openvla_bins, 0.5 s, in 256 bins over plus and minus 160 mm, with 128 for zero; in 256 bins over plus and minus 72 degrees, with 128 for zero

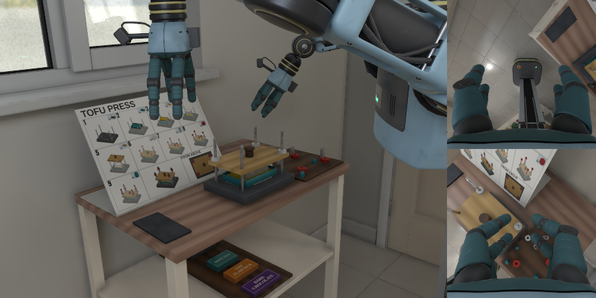R 112 -125 1278, -55 79 27, 3 -30 95, 30, tips 19 -23 131, 19 23 131, -19 23 131, -19 -24 131. L -84 -79 715, 4 95 31, 10 -31 95, 112, tips 19 66 131, 19 -66 131, -19 -66 131, -19 66 131. Base. Camera 489, -3 -95 -31

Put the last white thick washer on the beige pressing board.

138 203 159 124 96 131 70 128 128 128 128 128 128 128 128 128 128 128 128 128 128 128 128 128 128 255 128 128 128 128 128 128 128 128 128 128 128 128 128 128 128
